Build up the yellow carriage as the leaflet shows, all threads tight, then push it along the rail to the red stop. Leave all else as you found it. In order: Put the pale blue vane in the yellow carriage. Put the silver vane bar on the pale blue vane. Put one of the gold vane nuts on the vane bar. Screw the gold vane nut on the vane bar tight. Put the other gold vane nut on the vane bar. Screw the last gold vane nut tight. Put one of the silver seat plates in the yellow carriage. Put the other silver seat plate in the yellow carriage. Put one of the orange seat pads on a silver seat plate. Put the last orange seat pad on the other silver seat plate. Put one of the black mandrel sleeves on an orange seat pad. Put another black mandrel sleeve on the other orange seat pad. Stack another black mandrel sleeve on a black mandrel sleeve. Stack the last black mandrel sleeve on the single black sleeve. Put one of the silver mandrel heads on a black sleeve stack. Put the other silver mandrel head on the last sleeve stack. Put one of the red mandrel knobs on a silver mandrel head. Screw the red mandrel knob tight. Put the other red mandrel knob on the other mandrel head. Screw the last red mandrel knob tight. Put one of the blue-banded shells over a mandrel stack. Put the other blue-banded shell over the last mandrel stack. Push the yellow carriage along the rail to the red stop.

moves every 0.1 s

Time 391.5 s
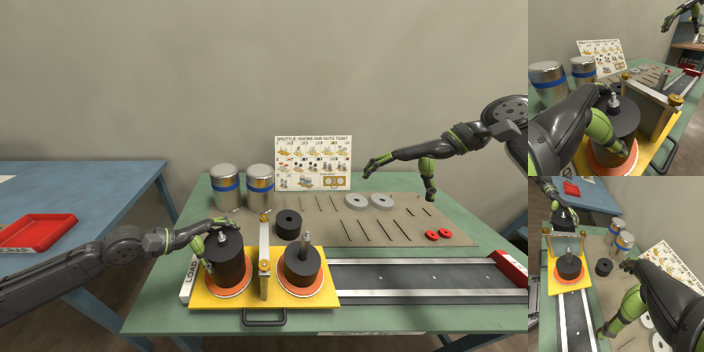C535 R588569338484597482424499564096t515476617i521616617m503617619r488618615l472614595e628560271 L476606320567574490463521410096t505516621i521389621m502390622r483395620l459411609e377578254 E500534

Lt502506497i500489492m501492494r502490497l502489495
R500499499 Lt505512493i500489492m501488492r503485494l506477488
Lt509509494i500494497m501493497r503490495l509476486
Lt509507495i500502503m501500502l507486491
Lt505500500i500505504m501504504r502501500l505494495
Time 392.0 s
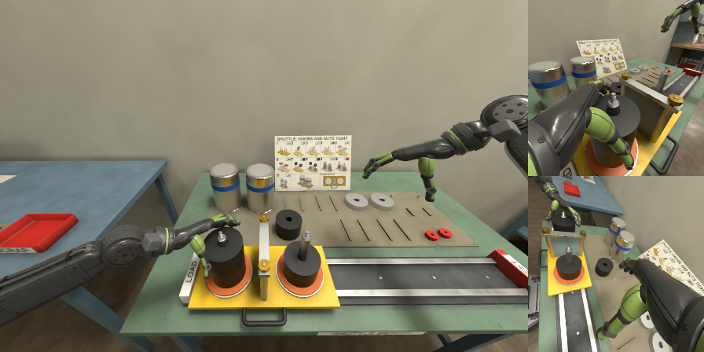C535 R588569338484597482424499564096t515476617i521616617m503617619r488618615l472614595e627560271 L476606320567574490463521410096t513529614i522379615m503379616r486381614l468387596e377578255 E500534

Lt506498501l504498498
Lt500496502
Lt500497502
R498500499 L500498499t499498501
R492506503500503502500 L500489499t499499501
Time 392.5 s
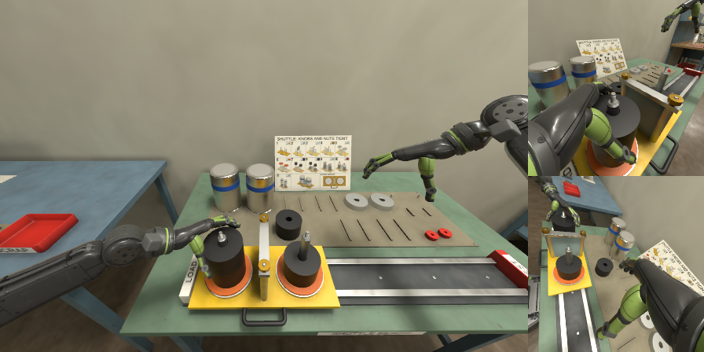C535 R588569338484597482424499564096t515476617i521616617m503617619r488618615l472614595e627561271 L476606320566574489463521409096t516524616i522384617m504383618r488382615l472387596e377578255 E500534

R485513507499505504500 L499479499
R478520511499507505500 L497471499500500501500
R471526514499510507500 L493466501500501502500
R467531516499511508500 L481469507501504505500
R465533517499512508500 L468475512502507508500
